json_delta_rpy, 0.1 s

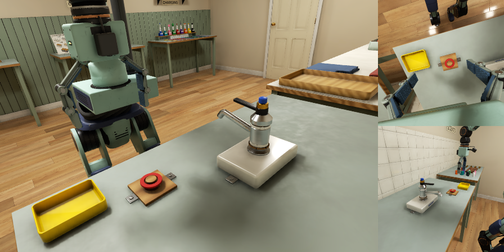R 418 -151 194, 0 0 -100, 0 100 0, 138. Base. Camera 863 -308 374, -70 57 -44, 65 75 -6

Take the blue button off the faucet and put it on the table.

{"arm": {"position": {"x": 3.4, "y": 5.8, "z": 1.5}}}
